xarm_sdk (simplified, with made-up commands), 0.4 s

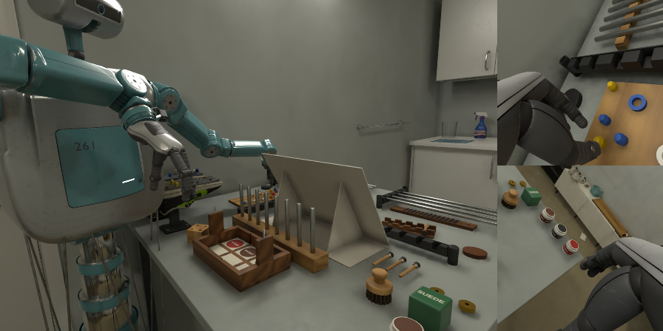R 409 -5 274, 0 0 -100, 100 0 0, 96, tips 15 -12 123, 21 106 124, 4 106 125. L 74 824 54, 0 0 -100, 61 -79 0, 11, tips 15 -28 124, 15 -65 125, 6 -44 74. Base. Camera 874 -324 416, -62 76 -18, 78 63 -4
right.set_servo_cartesian([409.1, -4.7, 274.1, -180.0, 0.0, 90.0])
right.set_gripper_position(850)
right.move_thumb(15.0, -12.0, 123.1)
right.move_index(21.2, 105.6, 124.3)
right.move_middle(4.0, 106.3, 125.3)
left.set_servo_cartesian([73.7, 823.8, 54.4, -179.9, 0.0, 37.6])
left.set_gripper_position(99)
left.move_thumb(14.9, -28.2, 124.3)
left.move_index(15.3, -65.1, 125.1)
left.move_middle(6.0, -43.5, 74.2)
base.move(0.0, 0.0, 0.0)

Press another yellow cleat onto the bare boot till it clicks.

right.set_servo_cartesian([409.2, -4.6, 274.0, -180.0, 0.0, 90.0])
left.set_servo_cartesian([74.4, 823.2, 39.8, -179.9, 0.0, 37.5])
left.set_gripper_position(100)
left.move_thumb(15.1, -28.2, 124.3)
left.move_index(15.2, -65.5, 125.1)
left.move_middle(5.7, -43.8, 73.8)
base.move(0.1, -0.2, 0.0)
